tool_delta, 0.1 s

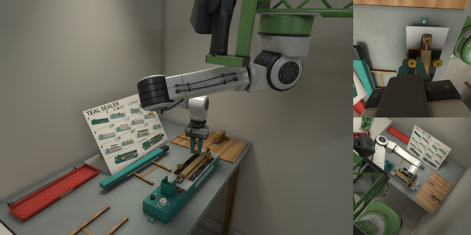R 107 530 922, 1 100 0, 94 -1 -34, 22. Base. Camera 617, 1 37 93, 100 -3 0

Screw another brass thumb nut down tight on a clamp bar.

R500500500500501541492 B500500500
